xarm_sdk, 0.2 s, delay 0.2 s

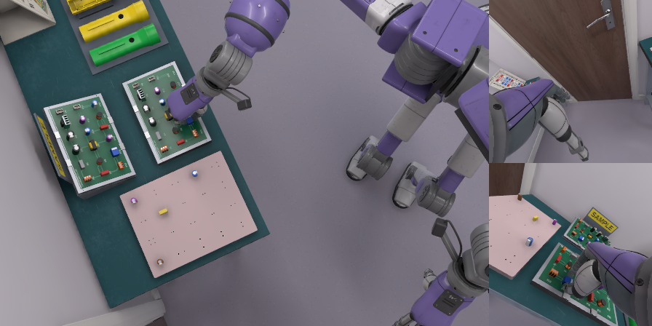R 387 -561 820, 3 -2 -100, 83 -56 4, 3, tips 15 34 124, 16 60 125, 7 44 64, -11 42 57. L 502 19 1020, 0 0 -100, -100 0 0, 96, tips 15 12 123, 21 -106 124, 4 -106 125, -13 -107 122. Base. Camera 639 -280 2048, -18 -9 -98, -53 85 2
right.set_servo_cartesian([386.6, -561.1, 820.1, 177.7, 0.1, 55.9])
right.set_gripper_position(29)
right.move_thumb(15.3, 33.8, 124.1)
right.move_index(15.6, 59.6, 125.5)
right.move_middle(6.7, 44.5, 64.1)
right.move_ring(-10.6, 42.1, 57.1)
left.set_servo_cartesian([501.8, 19.4, 1020.5, 179.7, 0.2, -90.0])
left.set_gripper_position(850)
left.move_thumb(15.1, 12.0, 123.1)
left.move_index(21.1, -105.7, 124.2)
left.move_middle(4.0, -106.3, 125.3)
left.move_ring(-12.5, -106.8, 121.6)
base.move(0.0, 0.0, 0.0)

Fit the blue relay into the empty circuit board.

right.set_servo_cartesian([386.6, -561.1, 818.6, 177.7, 0.1, 55.9])
right.set_gripper_position(58)
right.move_thumb(15.4, 31.3, 124.3)
right.move_index(15.7, 62.6, 125.7)
right.move_middle(6.6, 44.5, 63.9)
right.move_ring(-10.6, 42.1, 57.0)
left.set_servo_cartesian([501.7, 19.6, 1020.1, 179.7, 0.2, -90.0])
